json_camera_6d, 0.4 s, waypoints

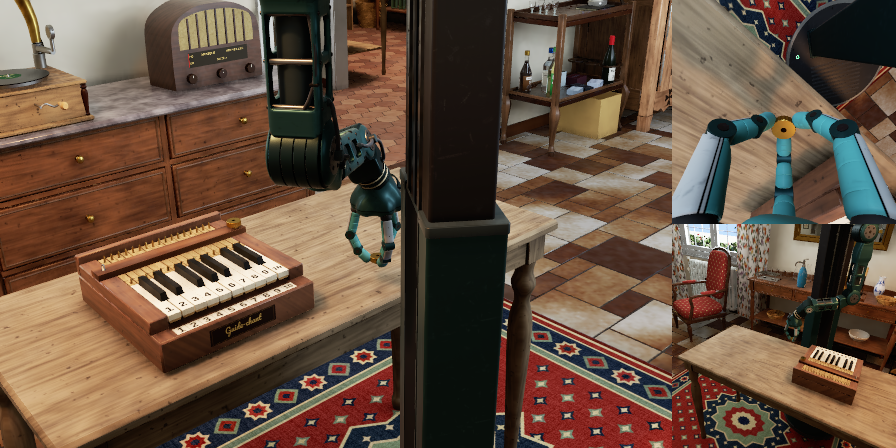R 78 58 1396, 3 92 40, -65 32 -69, 23, tips 0 -20 152, 17 10 152, -17 10 153. Base. Camera 680, -3 -92 -40
{"arm": {"position": [0.078, 0.058, 1.396], "rotation": [0.761, 0.239, -0.603, -0.648, 0.317, -0.692], "gripper": 0.023, "thumb": [0.000, -0.020, 0.152], "index": [0.017, 0.010, 0.152], "middle": [-0.017, 0.010, 0.153]}, "base": [0.000, 0.000, 0.000]}

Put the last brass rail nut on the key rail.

{"arm": {"position": [-0.011, 0.028, 1.367], "rotation": [0.953, 0.092, -0.288, -0.301, 0.388, -0.871], "gripper": 0.008, "thumb": [0.000, -0.015, 0.150], "index": [0.012, 0.007, 0.149], "middle": [-0.010, 0.006, 0.150]}, "base": [0.000, 0.000, 0.000]}
